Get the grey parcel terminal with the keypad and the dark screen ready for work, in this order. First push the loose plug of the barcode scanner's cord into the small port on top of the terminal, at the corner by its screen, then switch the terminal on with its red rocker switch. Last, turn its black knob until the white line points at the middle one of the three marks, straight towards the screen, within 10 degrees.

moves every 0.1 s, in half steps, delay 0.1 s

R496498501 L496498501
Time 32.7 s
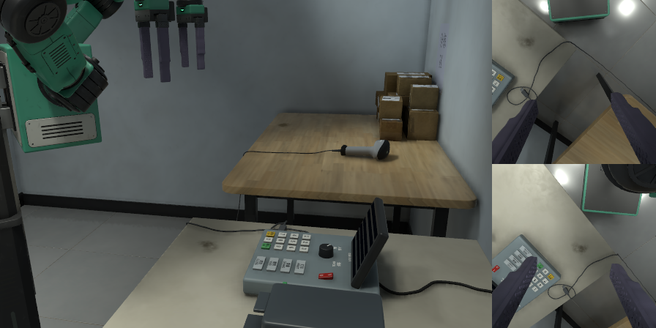C517 R455526474500600500447500585080e422491415 L465527540500600500447500585080e401481576

R498498501
R506498501504506499500
R516496502510514500500e512514492
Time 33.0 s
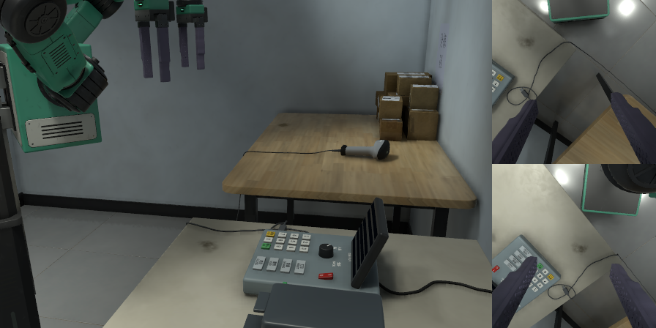C517 R455526474500600501447499585080e422492415 L465527540500600500447500585080e401481576

R527494501516524502500e524524489
R540496502521534505500e532532486
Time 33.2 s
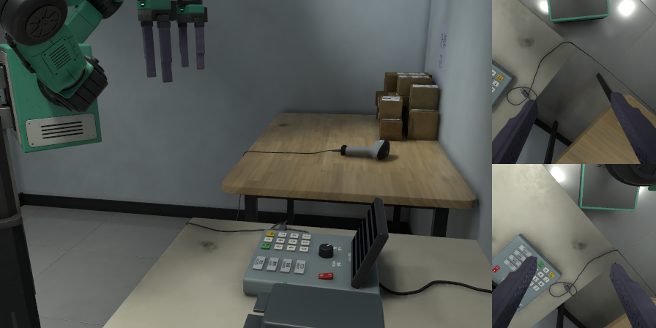C517 R458526474500600505453495588080e425494413 L465527540500600500447500585080e401481576

R554500502524542508500e537540487
R564504502526548514500e545548489 L498500501
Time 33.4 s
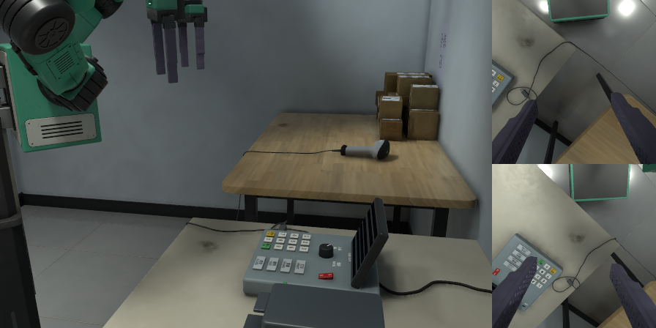C517 R463525474498599514466486593080e428499412 L465527540500600500447500585080e401481576

R574512506526556521500e555556492
R582526510525562526500e562560499
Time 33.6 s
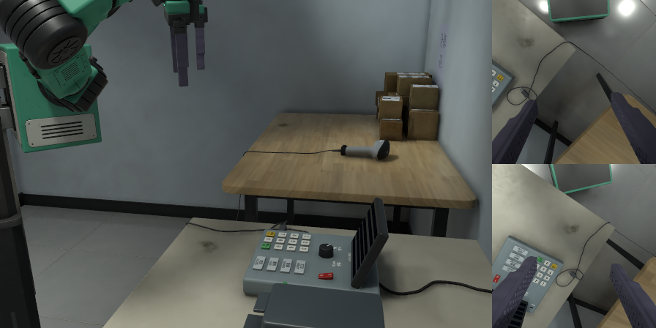C517 R471526474496597525486474596080e435505411 L465527540500600500447500585080e401481576

R587542518522566533500e568566507
R588558527515568540500e577568521
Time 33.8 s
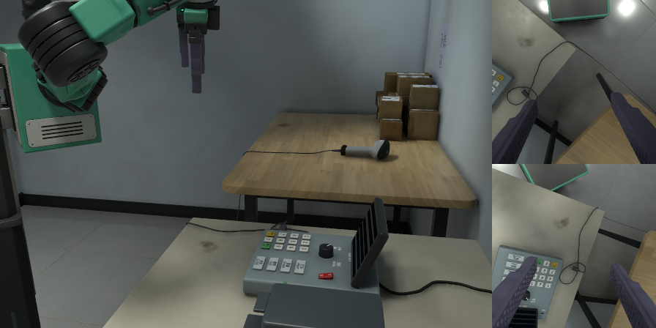C517 R478529475493594533506467594080e438508411 L465527540500600500447500585080e401481576

R588574537507568546500e579566531
R581590552496568548500
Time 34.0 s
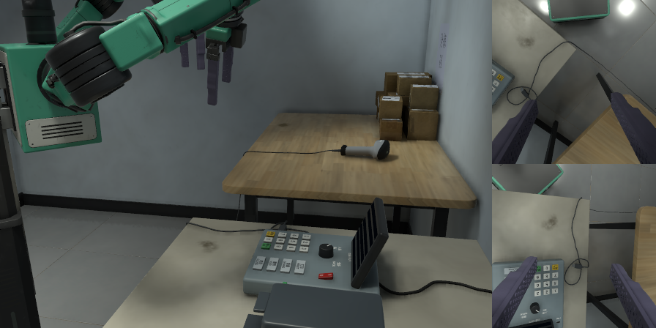C517 R490537478486589543541465584080e451519414 L465527540500600500447500585080e401481576

R571602566486566551500e579556560 Le501500497
R558612575476564550500e575550572
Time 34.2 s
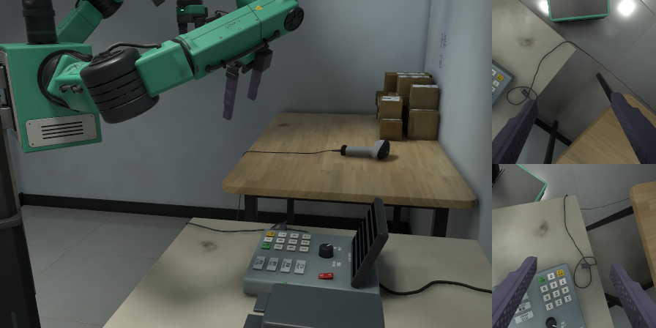C517 R497545482482587546561474575080e455523417 L465527540500600500447500585080e401481576

R545612581466560542500e570538583
R530614581457556534500e558530586
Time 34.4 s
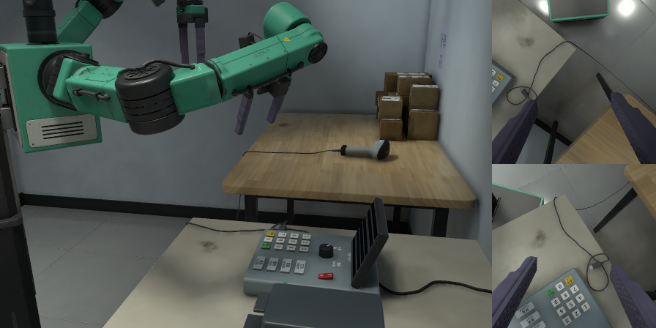C517 R505557490474586544580494559080e464528425 L465527540500600500447500585080e401481576

R523606576451554524500e550520592
R519596567447552514500e543506596
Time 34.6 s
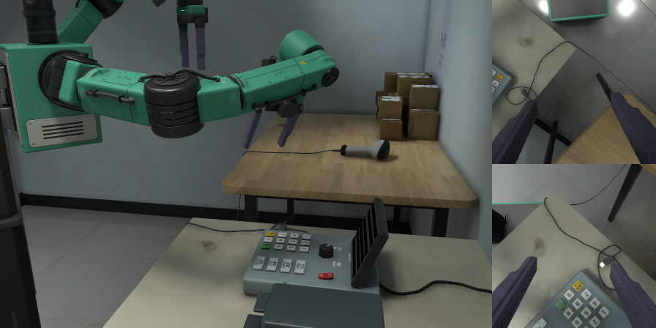C517 R509570499470588536590515541080e471532435 L465527540500600500447500585080e401481576

R516584556447548504500e531500592
R517568544448544494500e523496591
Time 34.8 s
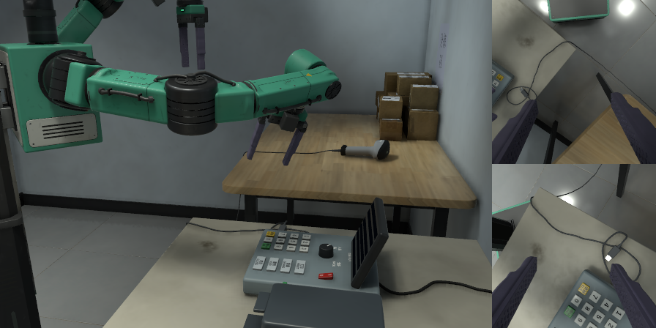C517 R512583508469593520595529513080e477533450 L465527540500600500447500585080e401480576

R518554534452540486500e515492584
R521538524458536480500e510488575
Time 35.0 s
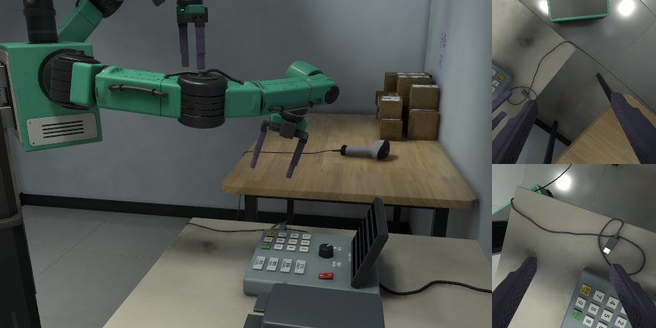C517 R513589511471595510595530497080e479532455 L465527540500600500447500585080e401480576

R524522518464530476500e505486564
R525512512470526477500e498486554
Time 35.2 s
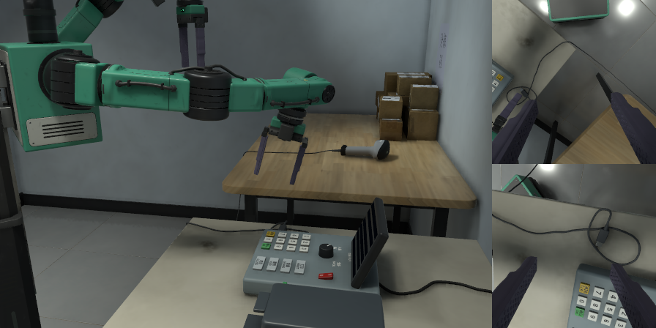C517 R516594515479598494595519476080e480530467 L465527540500600500447500585080e401481576

R522504507477520480500
R516498506484514484500
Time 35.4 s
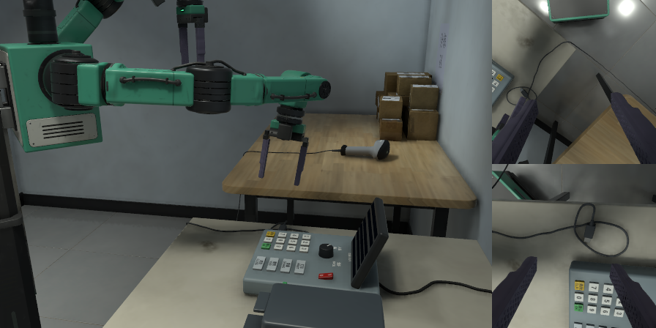C517 R519595516485598485594509466080e480529472 L465527540500600500447500585080e401481575

R508498504492508488500
R503498501497504492500
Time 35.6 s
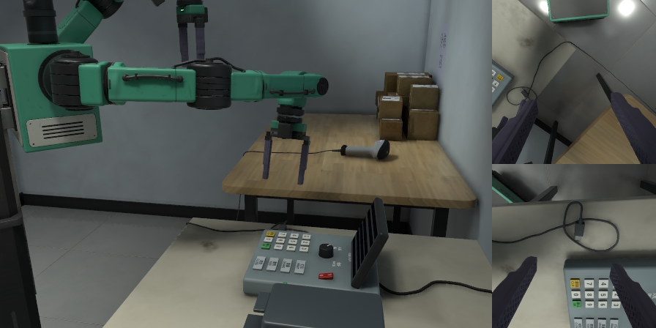C517 R521595516489598481592502461080e480529474 L465527540500600500447500585080e401481575

hold
hold
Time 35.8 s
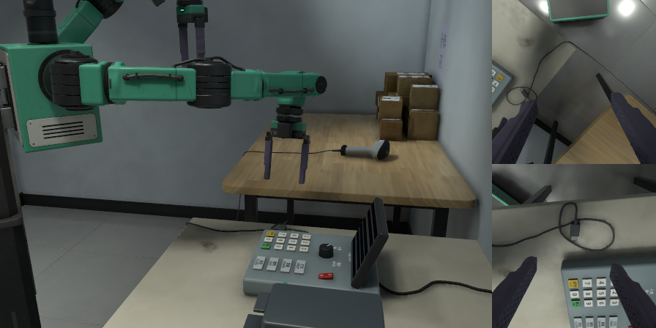C517 R522595516491598480592500460080e480528473 L465527540500600500447500585080e401481575

hold
hold
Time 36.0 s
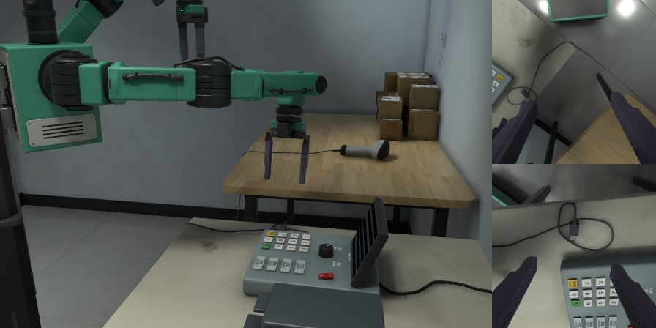C517 R522595516492598480592500460080e480528473 L465527540500600500447500585080e401481575

R496498501
R496508501500500500478
R496540501
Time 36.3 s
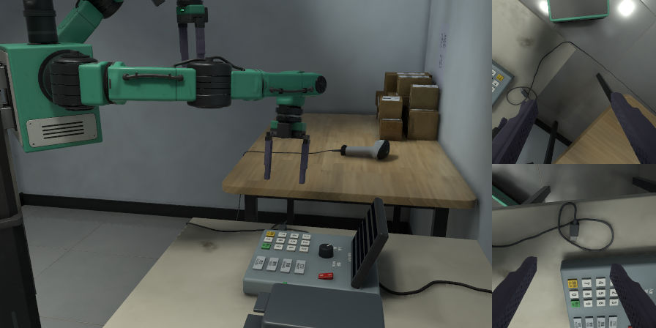C517 R521596516491598480592500460080e480529473 L465527540500600500447500585080e401481575

R497570499500500500460
R497582499500498500479
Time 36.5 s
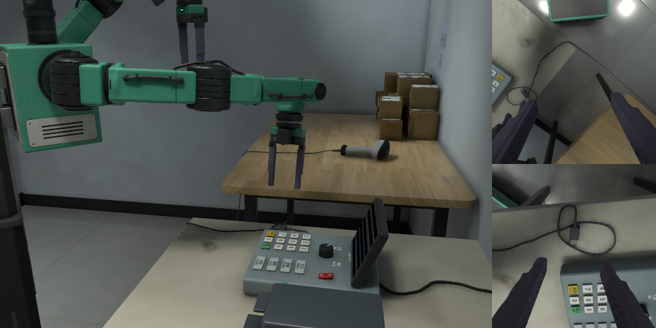C517 R521604516491598480592500460040e479532475 L465527540500600500447500585080e401481575

R497574499500500500494
R497552499
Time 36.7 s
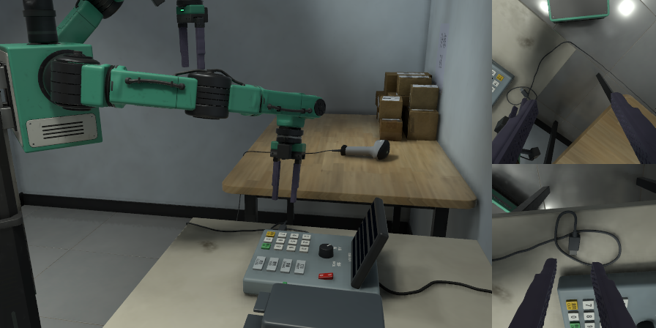C517 R521613516491598480592501460034e478536477 L465527540500600500447500585080e401481575

R497528499
R496510501
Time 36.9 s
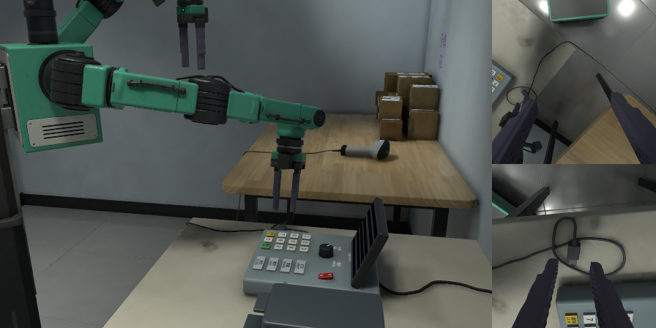C517 R521616516490598480592501460034e478538478 L465527540500600500447500585080e401481575

hold
R497498499
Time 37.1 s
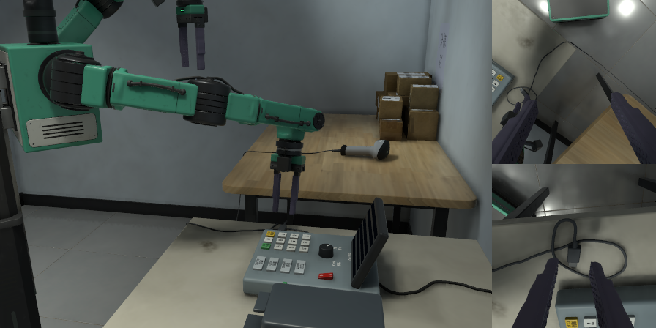C517 R521617516491598480592500460034e478538479 L465527540500600500447500585080e401481575

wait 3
R494494499
hold
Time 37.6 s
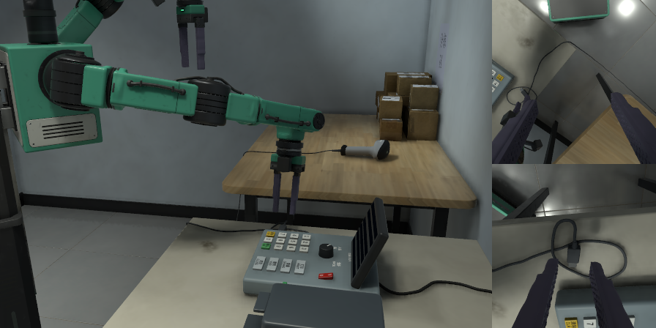C517 R521617516491598480592500460034e478538478 L465527540500600500447500585080e401481575

R496496501
hold
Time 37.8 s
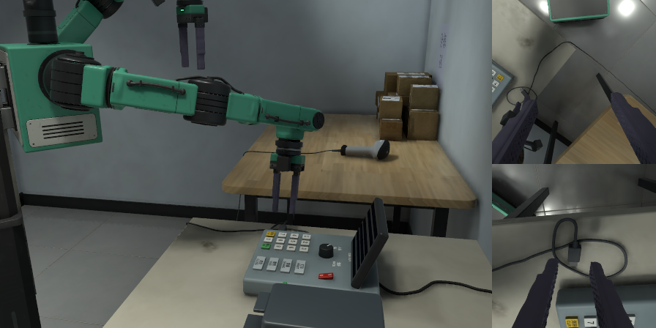C517 R521616516491598480592500460034e478538478 L465527540500600500447500585080e401481575

hold
R496502498499500498497
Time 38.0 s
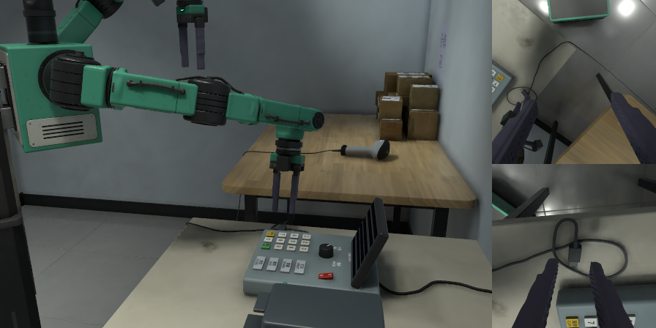C517 R521616516491598480592500460034e478538478 L465527540500600500447500585080e401481575

R496530493500498500497
R493554490
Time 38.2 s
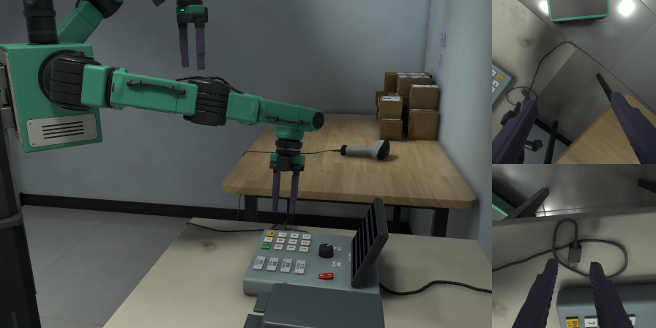C517 R521617516491598480592500460034e478539478 L465527540500600500447500585080e401481575

R493548490
R496528493501500497500
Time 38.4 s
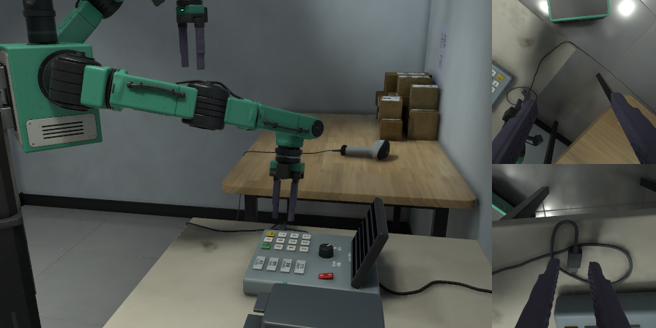C517 R521623515491598480592501461031e477541479 L465527540500600500447500585080e401481575

R497516495
R495512496
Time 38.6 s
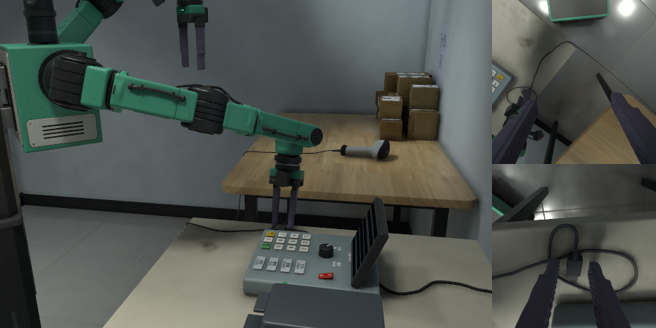C517 R521626514491598480592500461031e477543479 L465527540500600500447500585080e401481575

R496506498
hold
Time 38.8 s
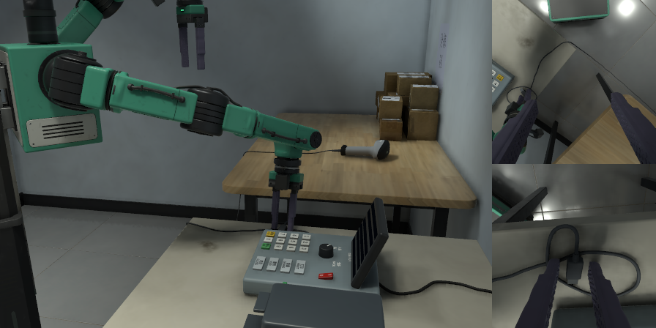C517 R520628514491598480592500461031e476544479 L465527540500600500447500585080e401481575

hold
R497502499500500500469
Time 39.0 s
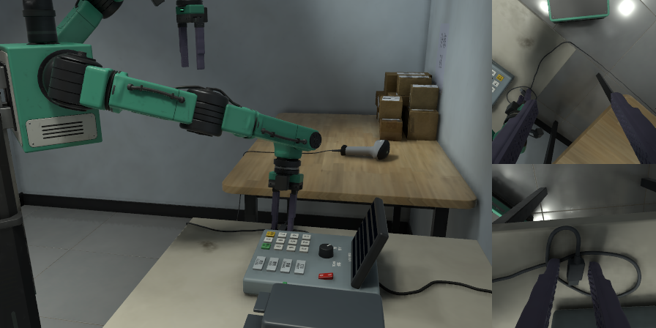C517 R520628514492598480592500461031e476544479 L465527540500600500447500585080e401481575

hold
hold
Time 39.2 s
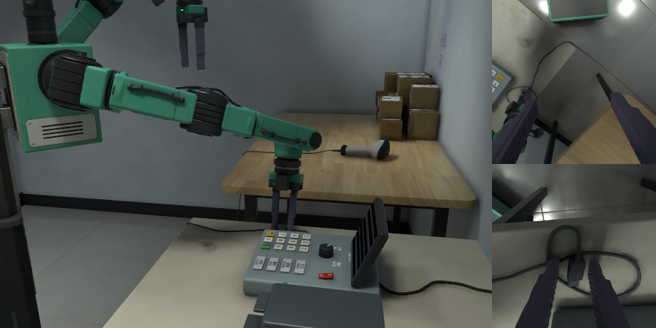C517 R520628514491598481592501461027e476544479 L465527540500600500447500585080e401481575

hold
R499500498
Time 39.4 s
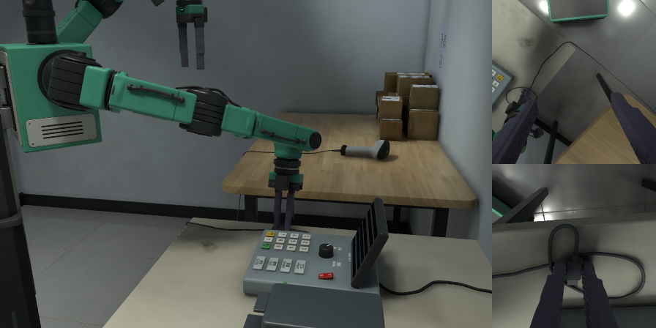C517 R520628514491598481592501461016e476544479 L465527540500600500447500585080e401481575

hold
hold
hold
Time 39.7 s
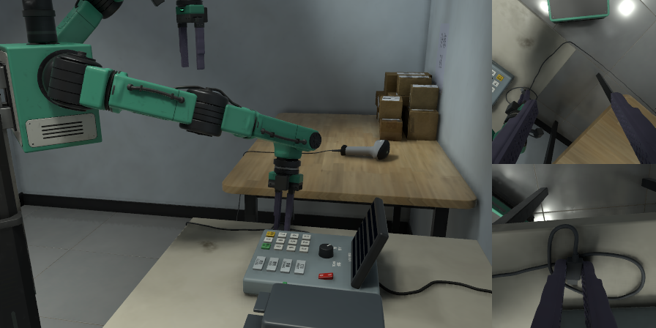C517 R520628514491598481592501461016e476544479 L465527540500600500447500585080e401481575

R501474497501502497500
R506448494503506493500
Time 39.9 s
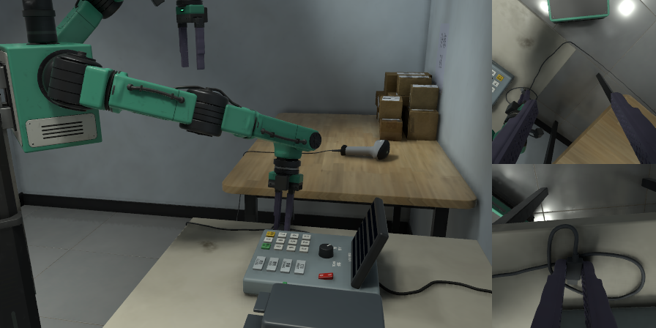C517 R520626514492598481592500460016e477543478 L465527540500600500447500585080e401481575

R512440492507512486500
R515444487510520479500
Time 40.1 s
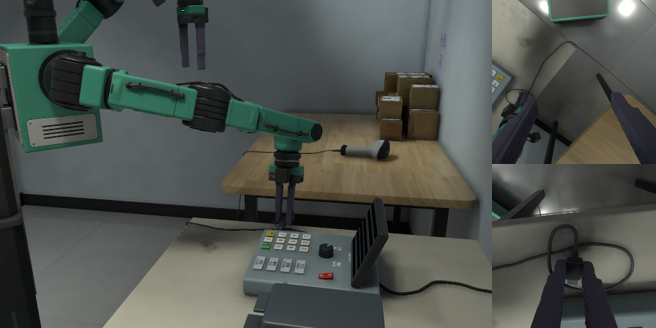C517 R522620513497599483590496456016e479539471 L465527540500600500447500585080e401481575

R519452485510524476500
R522458485512524478500
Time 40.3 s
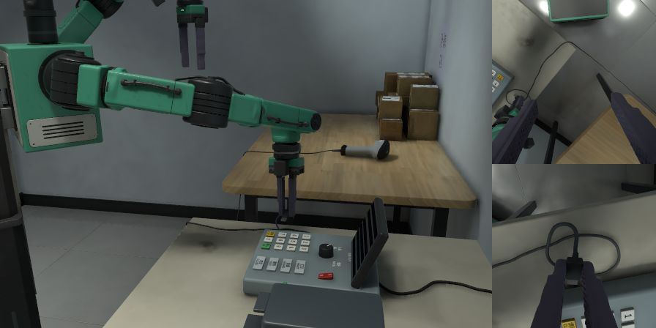C517 R524615511505599487585489448016e479535464 L465527540500600500447500585080e401481575

R524468486512524478500
R526478485512524475500
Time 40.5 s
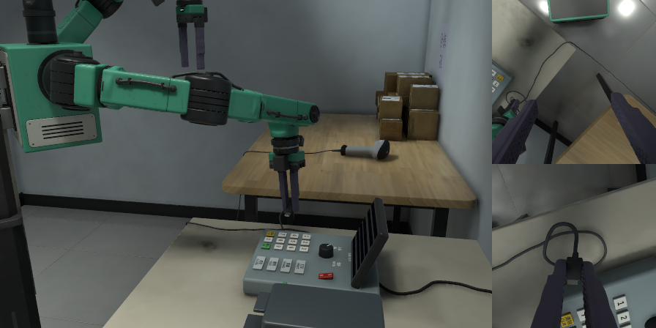C517 R527611510512599491579485440016e479533459 L465527540500600500447500585080e401481575

R527486482512524475500
R525488480510524476500
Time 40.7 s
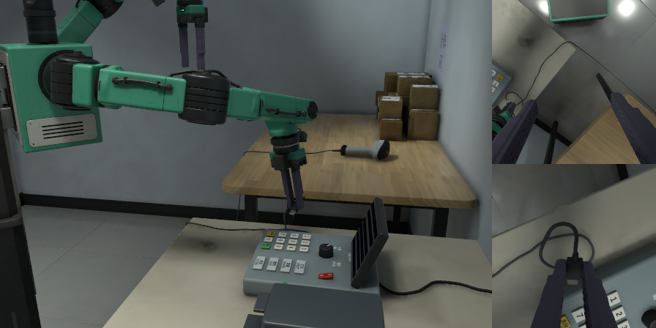C517 R530610508519598493573481434016e479533456 L465527540500600500447500585080e401481575

R527488479510524476500
R528488481512524475500
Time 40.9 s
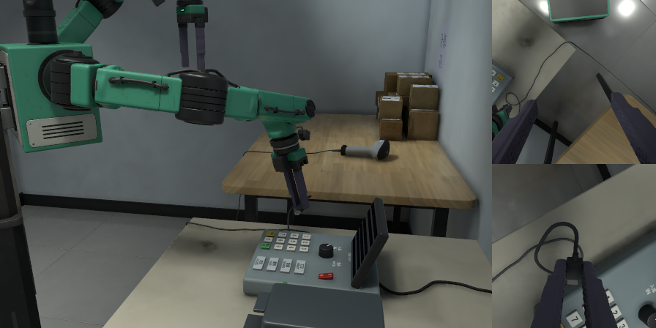C517 R533609506527596495565478427016e478532452 L465527540500600500447500585080e401481575

R528488481512524475500e494492477
R529488478509524474500e495490482
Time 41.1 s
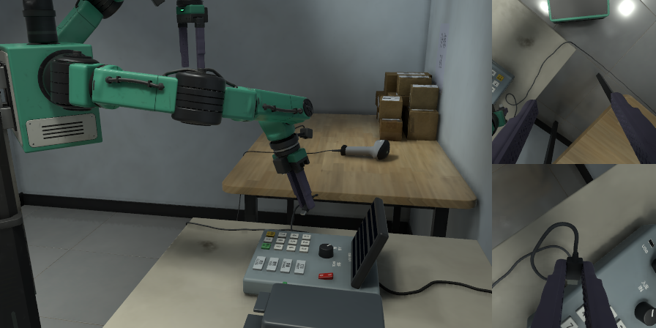C517 R537608503538593496553475419016e477531447 L465527540500600500447500585080e401481575

R529486478509526474500
R527486479512524475500
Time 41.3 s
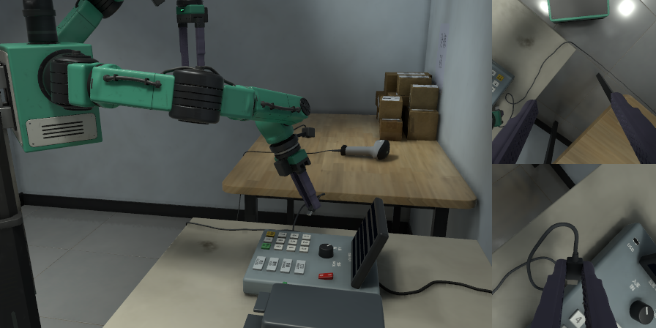C517 R540607501544590496545474415016e476530446 L465527540500600500447500585080e401481576

R528486477512524475500
R529488475510524476500
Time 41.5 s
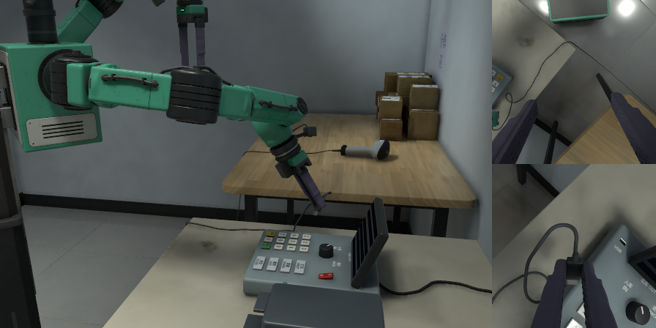C517 R544605498554584495532474409016e475530443 L465527540500600500447500585080e401481576

R529488475509524474500
R529486475511524473500
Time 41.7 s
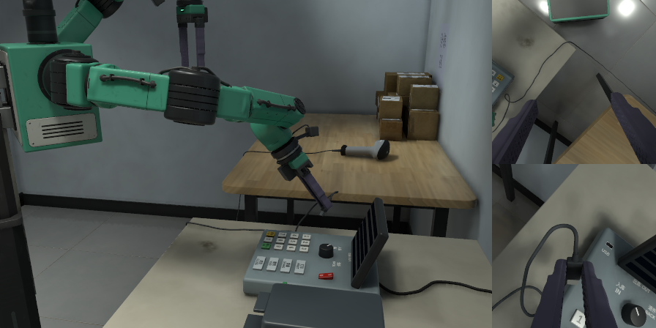C517 R547604495561579493521475405016e475530442 L465527540500600500447500585080e401481576

R531488474511524473500
R530490473512524475500
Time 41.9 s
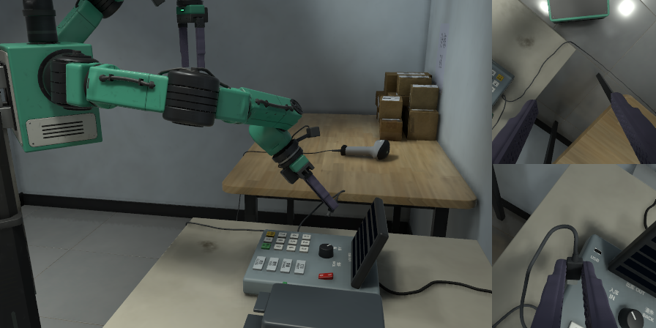C517 R550603493566575491513477403016e475530442 L465527540500600500447500585080e401481576

R531496472512526475500
R534500468509526474500
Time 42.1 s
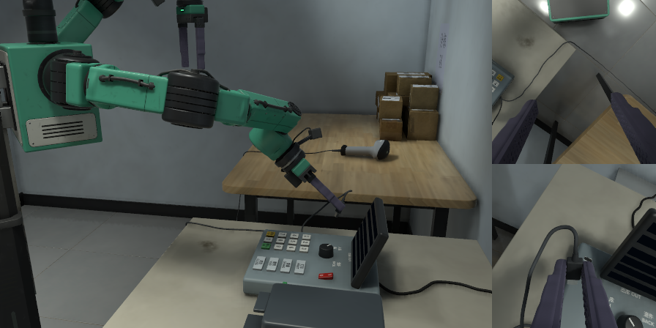C517 R553603490572569488502481402016e474531442 L465527540500600500447500585080e401481576

R535502469509524474500
R536508471510522476500
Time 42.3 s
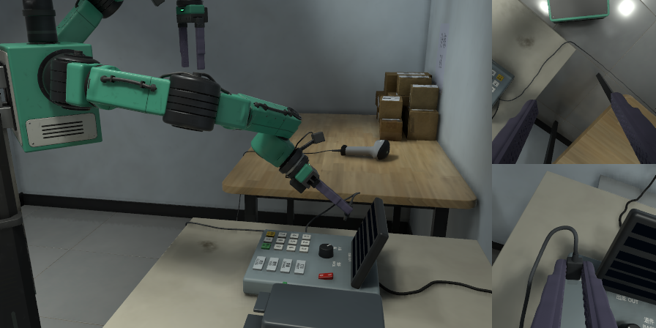C517 R558603486576562483490485402016e475532443 L465527540500600500447500585080e401481576

R538518477508516483500
R534526486503508491500
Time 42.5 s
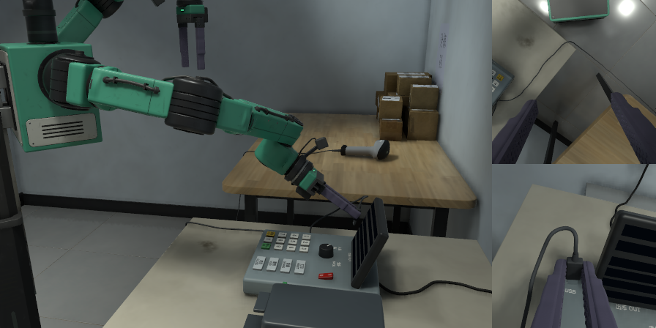C517 R563606483580556478480490402016e476535446 L465527540500600500447500585080e401481576

R520522494502504496500
R504510499
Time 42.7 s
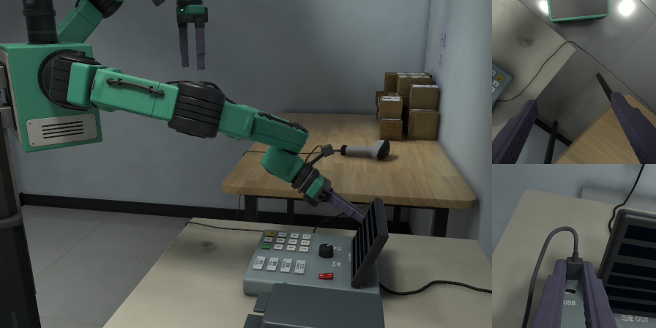C517 R566608482581554477479491403016e476537448 L465527540500600500447500585080e401481576

R497500499
hold
